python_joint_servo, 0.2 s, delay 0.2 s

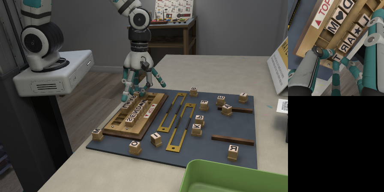R joints 6 10 132 -11 45 -142, 404 -72 49, -13 -12 -98, -81 59 3, 20, tips 0 -18 146, 106 -34 136, 11 16 147, -10 13 146, -109 -35 133. Torso joints 534. Base. Camera 523 -822 408, -12 89 -45, 99 8 -10
arm.servo_j([0.112, 0.170, 2.311, -0.194, 0.782, -2.479])
arm.gripper.move(0.020)
arm.move_thumb(0.000, -0.018, 0.146)
arm.move_index(0.106, -0.034, 0.136)
arm.move_middle(0.011, 0.016, 0.147)
arm.move_ring(-0.010, 0.013, 0.146)
arm.move_little(-0.109, -0.035, 0.133)
torso.move(0.534)
base.move(0.000, 0.000, 0.000)

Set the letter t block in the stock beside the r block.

arm.servo_j([0.169, 0.131, 2.368, -0.108, 0.685, -2.596])
arm.gripper.move(0.021)
arm.move_thumb(0.000, -0.019, 0.147)
arm.move_index(0.106, -0.034, 0.135)
arm.move_middle(0.011, 0.017, 0.147)
arm.move_ring(-0.009, 0.013, 0.146)
arm.move_little(-0.109, -0.035, 0.132)
